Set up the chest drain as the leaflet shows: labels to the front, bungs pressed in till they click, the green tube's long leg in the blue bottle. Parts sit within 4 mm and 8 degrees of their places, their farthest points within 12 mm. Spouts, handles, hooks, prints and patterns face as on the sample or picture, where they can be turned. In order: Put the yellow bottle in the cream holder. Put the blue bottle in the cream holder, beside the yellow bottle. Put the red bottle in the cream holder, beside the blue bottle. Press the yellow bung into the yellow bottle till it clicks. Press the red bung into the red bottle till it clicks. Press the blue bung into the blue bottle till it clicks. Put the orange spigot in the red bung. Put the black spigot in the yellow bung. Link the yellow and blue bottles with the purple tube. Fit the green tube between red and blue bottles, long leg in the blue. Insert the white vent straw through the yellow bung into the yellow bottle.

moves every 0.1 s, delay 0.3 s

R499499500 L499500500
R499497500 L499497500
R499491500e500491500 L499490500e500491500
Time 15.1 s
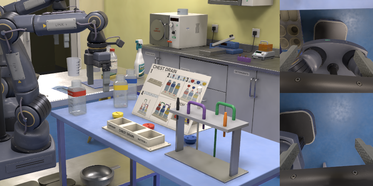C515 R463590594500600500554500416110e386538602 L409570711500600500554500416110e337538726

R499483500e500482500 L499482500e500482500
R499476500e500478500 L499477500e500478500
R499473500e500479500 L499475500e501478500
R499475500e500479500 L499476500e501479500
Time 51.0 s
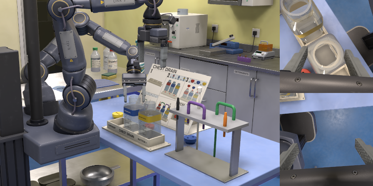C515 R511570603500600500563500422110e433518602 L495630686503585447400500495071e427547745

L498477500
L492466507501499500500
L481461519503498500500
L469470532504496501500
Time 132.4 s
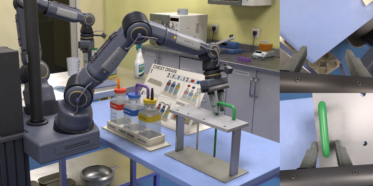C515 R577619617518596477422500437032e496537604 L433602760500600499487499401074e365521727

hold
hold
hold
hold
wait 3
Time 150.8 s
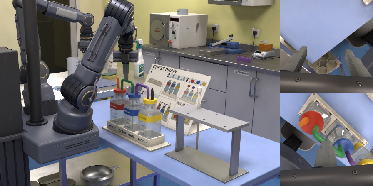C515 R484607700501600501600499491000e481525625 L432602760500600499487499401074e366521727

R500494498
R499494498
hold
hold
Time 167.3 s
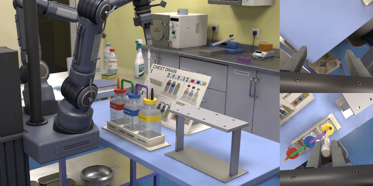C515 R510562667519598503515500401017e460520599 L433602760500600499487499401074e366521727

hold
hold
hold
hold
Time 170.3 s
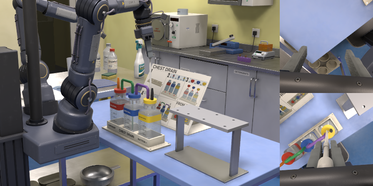C515 R512574667519598504515501401016e460520598 L433602760500600499487499401074e366521727

R499498499
R499495498
R497494497
R495496496500500501500
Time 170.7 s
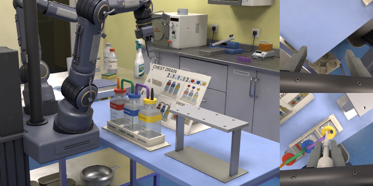C515 R512574667520598504515501401016e460520598 L433602760500600499487499401074e366521727

R496498496499500501500
hold
hold
hold
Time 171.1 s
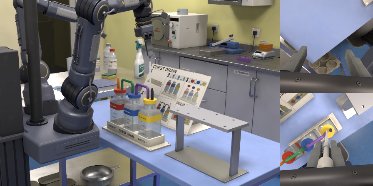C515 R511573666519598504515501401016e459520597 L433602760500600499487499401074e366521727

R499501500
R499504500
R499505499
R499505499
R499505499
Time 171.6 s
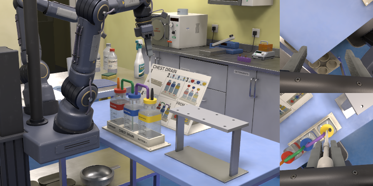C515 R511573666518598503515500401016e459520597 L433602760500600499487499401074e366521727

R499506499
R499506499
R499506499
R499506499
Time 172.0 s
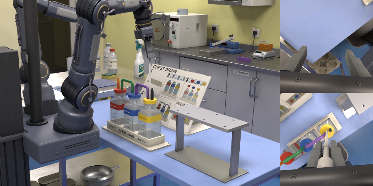C515 R511575666518598503515500401016e459520597 L433602760500600499487499401074e366521727

R499506499
R499506499
R500506499
R500505499
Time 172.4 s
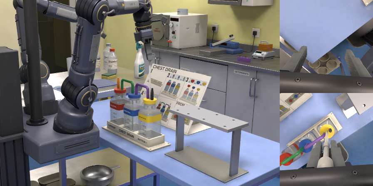C515 R511578666519598503515500401016e459520597 L433602760500600499487499401074e366521727

hold
hold
R499501499
hold
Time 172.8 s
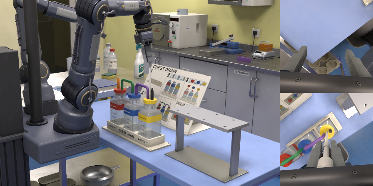C515 R511580666518598503515500401016e459520597 L433602760500600499487499401074e366521727

R499505499
R499513499
R500520499
R500522499
R500523500
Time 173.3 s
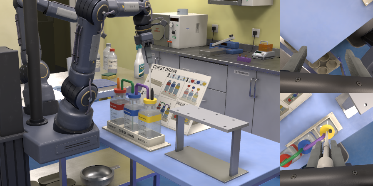C515 R511581666519598503515500401016e459520597 L433602760500600499487499401074e366521727

R500523500
R499522499
R499522499
R500521499
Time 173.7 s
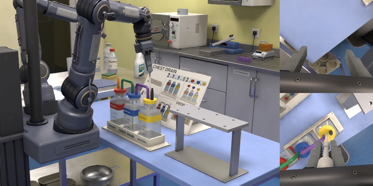C515 R511590666519598503515500401016e460520598 L433602760500600499487499401074e366521727

R500519499
R499513499
R499506499
hold
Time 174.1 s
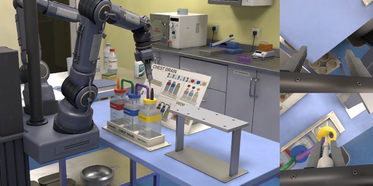C515 R511599666519598503515500401016e461520599 L433602760500600499487499401074e366521727

hold
R499501499500500500514
hold
hold
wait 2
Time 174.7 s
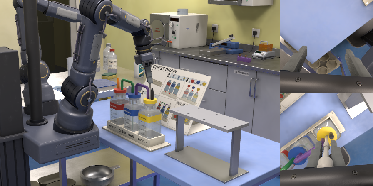C515 R511602666519598503515500401016e462520600 L433602760500600499487499401074e366521727

hold
R499498499
R500490499
R500480500
R499474500
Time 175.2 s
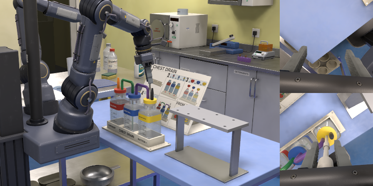C515 R511602666519598503515500401030e462520600 L433602760500600499487499401074e366521727

R499474499
R499477499
R500480499
R500488499
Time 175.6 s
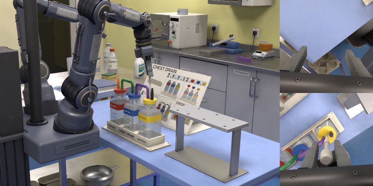C515 R511593666519598503515500401030e461520599 L433602760500600499487499401074e366521727

hold
hold
hold
hold
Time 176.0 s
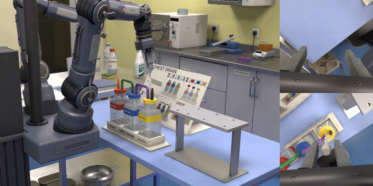C515 R511587666519598503515500401030e460520598 L433602760500600499487499401074e366521727

R499500499500500500480
hold
hold
hold
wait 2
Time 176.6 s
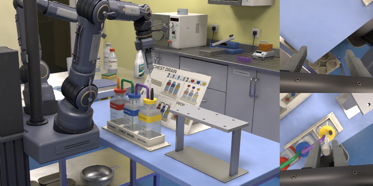C515 R511587666519598503515500401017e460520598 L433602760500600499487499401074e366521727

R499501499500500500493
R499509499
R499519499
R499525500
R499526500
R499525499
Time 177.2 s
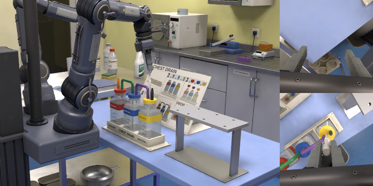C515 R511589666519598503515500401016e460520598 L433602760500600499487499401074e366521727

R499523499501500500500
R499520499
R499514499
R499509500
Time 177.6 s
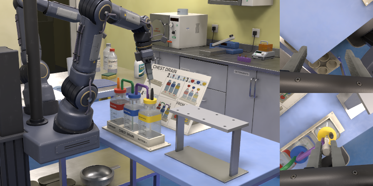C515 R511599666519598503515500401016e461520600 L433602760500600499487499401074e366521727

R499505500
R499502500
R499500500
R499499500
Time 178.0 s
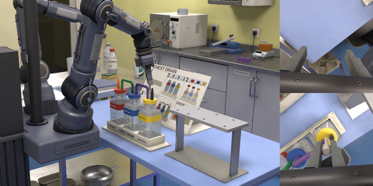C515 R512604666519598503515500401016e463520601 L433602760500600499487499401074e366521727

hold
hold
R499499499500500500525
hold
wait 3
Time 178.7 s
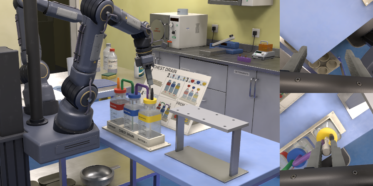C515 R512604666519598503515500401016e463520601 L433602760500600499487499401074e366521727

hold
hold
hold
R499493499
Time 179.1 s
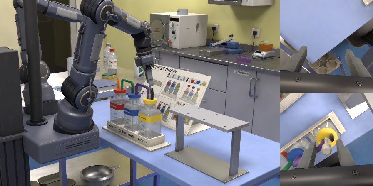C515 R512604666519598503515500401041e463520601 L433602760500600499487499401074e366521727

R499483499
R497471498
R496462497
R489461491
R479469483
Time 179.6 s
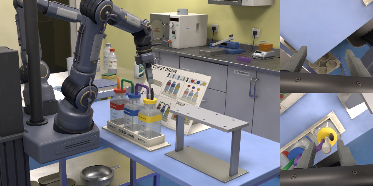C515 R512600666519598503515500401041e462520600 L433602760500600499487499401074e366521727

R475478478
R477487480
R483493486
R492497494
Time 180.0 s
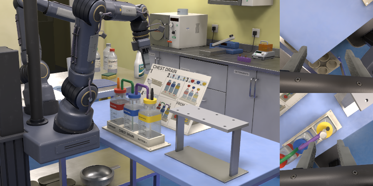C515 R507585662519598503515500401041e455521594 L433602760500600499487499401074e366521727

hold
hold
hold
hold
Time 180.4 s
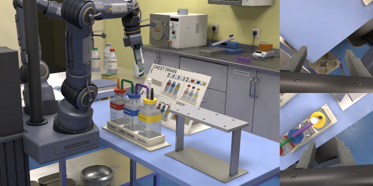C515 R500581657519598503515500401041e449522587 L433602760500600499487499401074e366521727

R499499499
hold
hold
hold
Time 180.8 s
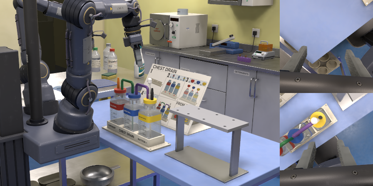C515 R500581657519598503515500401041e449522588 L433602760500600499487499401074e366521727

hold
hold
hold
hold
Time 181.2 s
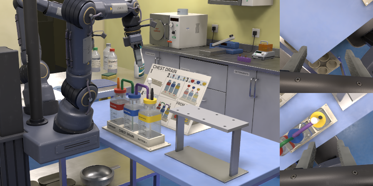C515 R500581657519598503515500401041e449522588 L433602760500600499487499401074e366521727

hold
hold
hold
hold
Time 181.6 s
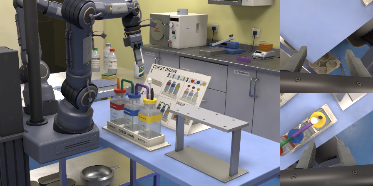C515 R500581657519598503515500401041e449522588 L433602760500600499487499401074e366521727

done
